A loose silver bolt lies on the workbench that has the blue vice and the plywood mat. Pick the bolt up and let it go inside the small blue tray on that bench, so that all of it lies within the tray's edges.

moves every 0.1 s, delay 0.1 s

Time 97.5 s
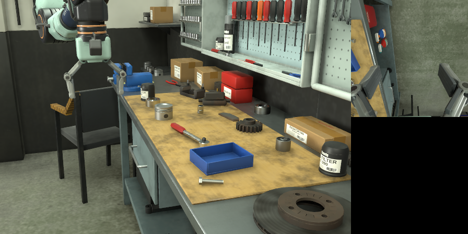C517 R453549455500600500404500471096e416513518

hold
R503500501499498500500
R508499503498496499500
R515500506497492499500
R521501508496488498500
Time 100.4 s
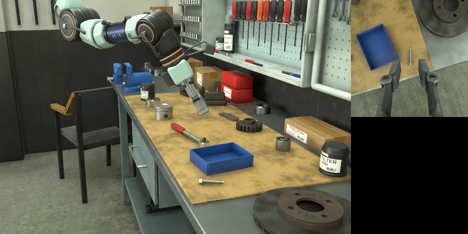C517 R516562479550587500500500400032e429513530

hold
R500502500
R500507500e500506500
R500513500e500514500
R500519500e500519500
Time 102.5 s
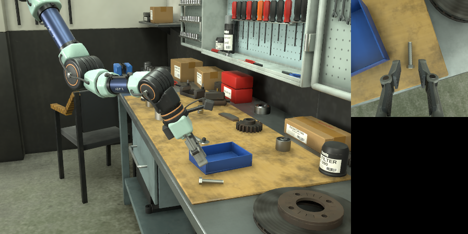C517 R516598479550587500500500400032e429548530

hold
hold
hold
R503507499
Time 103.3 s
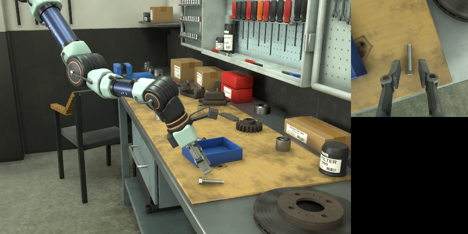C517 R519606479550587500500500400032e432546528

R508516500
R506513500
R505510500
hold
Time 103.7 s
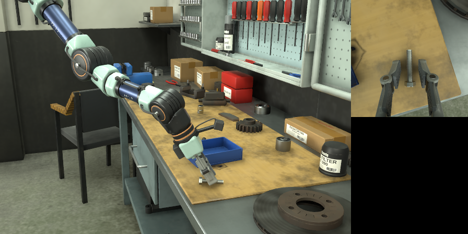C517 R523612479550587500500500400032e437541526

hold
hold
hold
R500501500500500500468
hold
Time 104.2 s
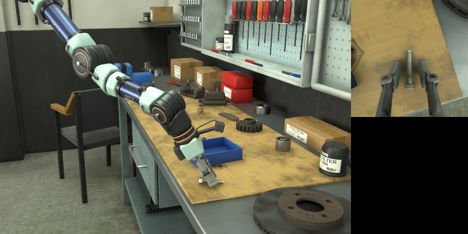C517 R523613479550587500500500400032e438539525

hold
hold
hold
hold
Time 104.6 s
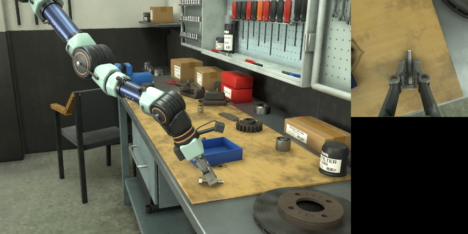C517 R523613479550587500500500400011e438539525

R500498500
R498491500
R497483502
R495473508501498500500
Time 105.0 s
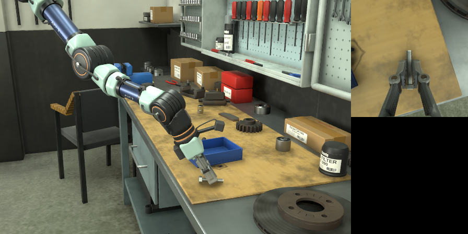C517 R523613479550587500500500400010e437541526

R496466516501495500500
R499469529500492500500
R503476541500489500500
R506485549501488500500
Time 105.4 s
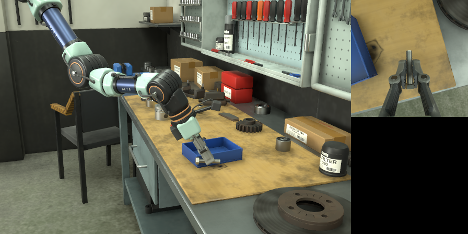C517 R521599485550586502506499400010e432548532

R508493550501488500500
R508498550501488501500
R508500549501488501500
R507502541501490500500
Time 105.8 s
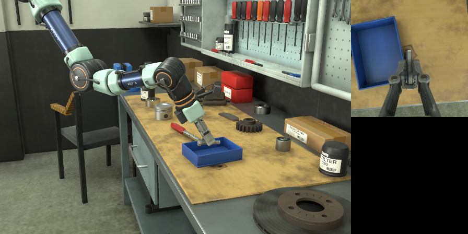C517 R524594507548587511523500403010e431553540

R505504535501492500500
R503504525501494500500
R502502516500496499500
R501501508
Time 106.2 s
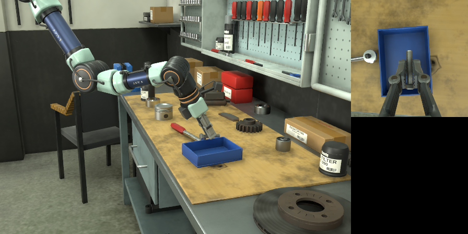C517 R527596522546587518535500406010e432554546

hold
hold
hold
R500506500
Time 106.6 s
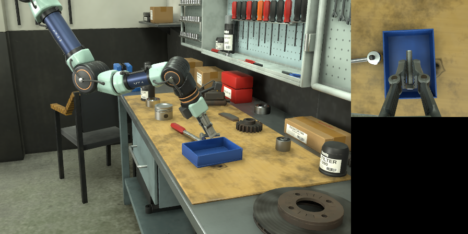C517 R527596525547587518537500407010e431555547

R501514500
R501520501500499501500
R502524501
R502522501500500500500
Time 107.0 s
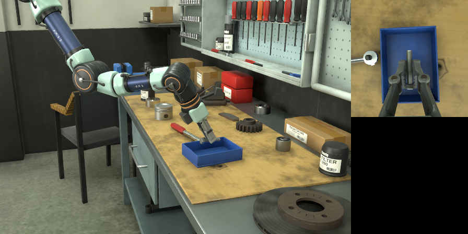C517 R527602525546587519537501407010e431555546

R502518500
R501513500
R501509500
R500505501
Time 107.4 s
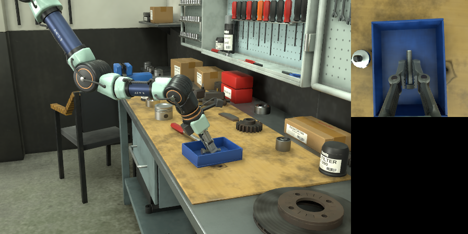C517 R528610525546587519537501407010e432554546

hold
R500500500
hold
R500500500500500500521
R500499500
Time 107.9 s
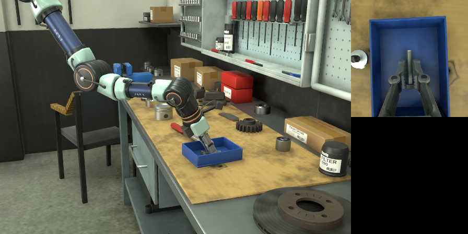C517 R528611525546587519537501407010e432554546

hold
hold
hold
hold
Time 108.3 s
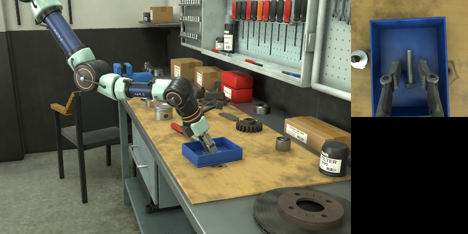C517 R528611525546587519537501407032e432554546

R500499500
R500493499500500499500
R499485499
R497475499
R497467499500500500540
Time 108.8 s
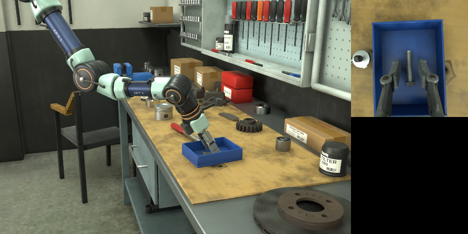C517 R528608525547586519537500407032e432555547

R498465499500500500540
R499469499500500500540
R499476499500500500540
R499484500501500501540
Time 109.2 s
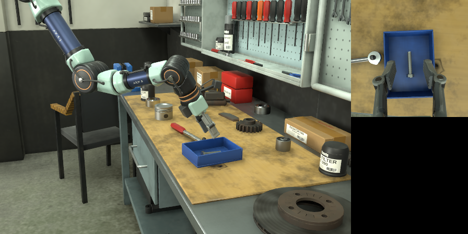C517 R527593524547586518537499407056e431555547

R500491500
R501497500500500500500
R500500500
hold
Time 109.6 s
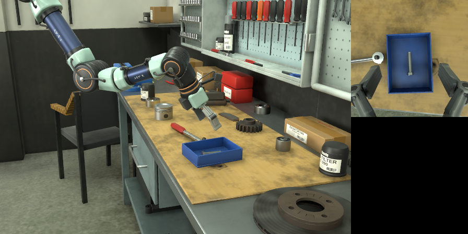C517 R527589524547587518537500407096e432554546

hold
hold
hold
hold
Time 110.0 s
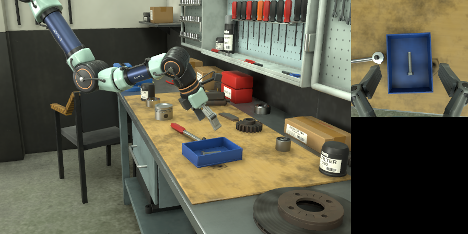C517 R527589524547587518537500407096e432554546

hold
hold
hold
hold
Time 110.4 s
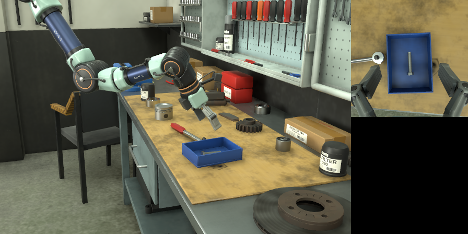C517 R527589524547587518537500407096e432554546

done
